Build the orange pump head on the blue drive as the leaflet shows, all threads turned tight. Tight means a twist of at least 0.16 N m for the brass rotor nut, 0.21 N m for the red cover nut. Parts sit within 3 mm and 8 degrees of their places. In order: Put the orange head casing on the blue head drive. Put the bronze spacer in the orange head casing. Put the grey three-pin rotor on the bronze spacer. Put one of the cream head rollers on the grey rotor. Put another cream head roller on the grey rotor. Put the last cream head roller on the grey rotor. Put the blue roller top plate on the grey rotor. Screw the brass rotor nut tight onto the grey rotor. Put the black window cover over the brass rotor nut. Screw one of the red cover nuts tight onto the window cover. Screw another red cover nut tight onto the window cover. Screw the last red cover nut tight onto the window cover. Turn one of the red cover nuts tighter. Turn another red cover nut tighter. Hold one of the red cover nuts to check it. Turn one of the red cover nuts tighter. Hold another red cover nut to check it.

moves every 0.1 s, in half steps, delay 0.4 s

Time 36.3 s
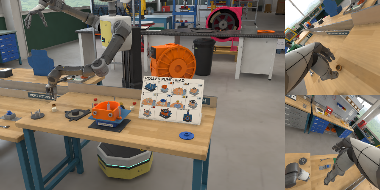C520 R316542714500600500416500445104t509490633i525612635m507613635r489613631e323508813 L324679717499600502566502425044t514479634i525419635m506419635r489457571e424612690

hold
hold
hold
hold
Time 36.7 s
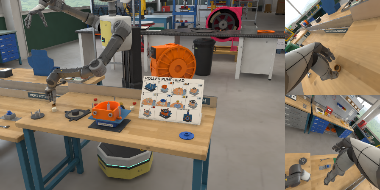C520 R316542714500600500416500445104t509490633i525612635m507613635r489613631e323508813 L322685718500600500565500424044t514479634i525419635m506419635r489457571e421614694

L502498501
hold
hold
L502510501
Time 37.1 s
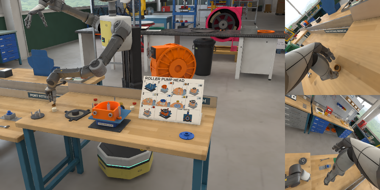C520 R316542714500600500416500445104t509490633i525612635m507613635r489613631e323508813 L322685718500600500565500424044t514479634i525419635m506419635r489457571e421614694

L502524501
L502526501
L502520501498500499500
L503510502
hold
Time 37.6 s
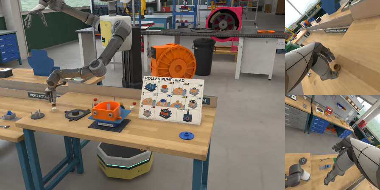C520 R316542714500600500416500445104t509490633i525612635m507613635r489613631e323508813 L322687718499600500565501424044t514479634i525419635m506419635r489457571e421614694

hold
L502498501t500497500i500502500m500502500
Lt501494500i500505500m500505500
Lt501491500i500508500m500508500
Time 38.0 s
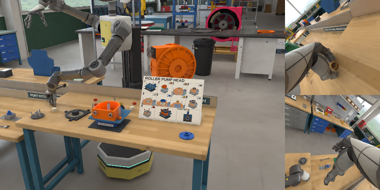C520 R316542714500600500416500445104t509490633i525612635m507613635r489613631e323508813 L322691718500600500565500424044t514479634i525419635m506419635r489457571e420615696

Lt502490500i500510500m500510500
Lt501495500i500505500
Lt501496500i500505500m500505500
Lt500497499i500502499m500501499
Lt501491498i499504499m500503499r500500498
